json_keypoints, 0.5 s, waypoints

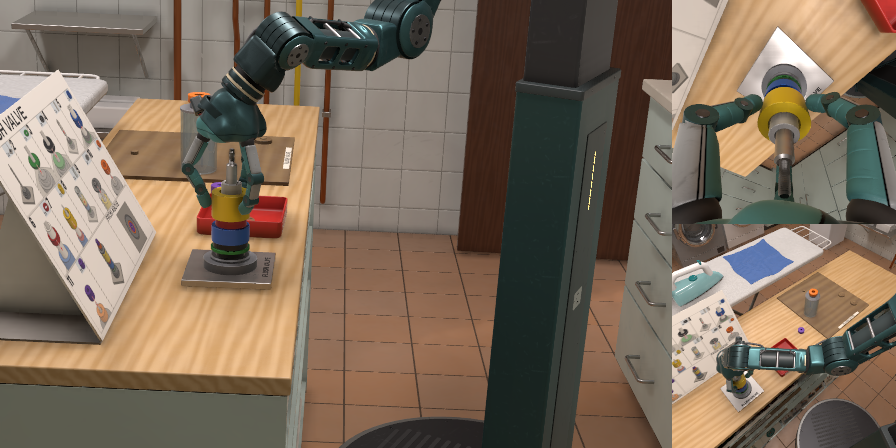R 235 470 118, 0 0 -100, -80 -60 0, 55, tips 0 -35 152, 31 18 152, -31 18 152. Base. Camera -610 1795 618, 43 -84 -32, -88 -46 4
{"arm": {"points": [235.0, 470.0, 238.2, 264.7, 492.4, 118.2, 204.8, 447.8, 118.3], "thumb": [0.0, -35.5, 152.3], "index": [31.1, 18.0, 152.4], "middle": [-30.8, 17.8, 152.3]}, "base": [0.0, 0.0, 0.000]}

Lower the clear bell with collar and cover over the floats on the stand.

{"arm": {"points": [234.9, 470.0, 238.3, 277.8, 502.2, 118.3, 191.7, 438.2, 118.4], "thumb": [0.0, -52.1, 152.4], "index": [45.4, 25.7, 152.4], "middle": [-45.2, 25.6, 152.4]}}
